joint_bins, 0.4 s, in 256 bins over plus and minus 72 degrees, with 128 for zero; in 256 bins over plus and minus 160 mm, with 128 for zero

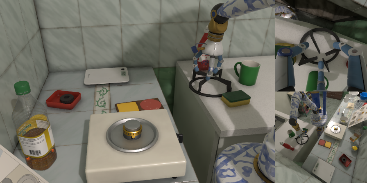R joints 52 27 40 96 -16 60 33, 513 -160 83, 8 3 -100, 76 -65 4, 74, tips 0 -45 147, 39 22 147, -38 22 147. Torso joints 504. Camera -135 630 552, 72 -48 -50, -56 -83 -1

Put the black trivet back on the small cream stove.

129 128 129 126 128 131 122 231 128 109 128 144 137 128 113 137 128 128
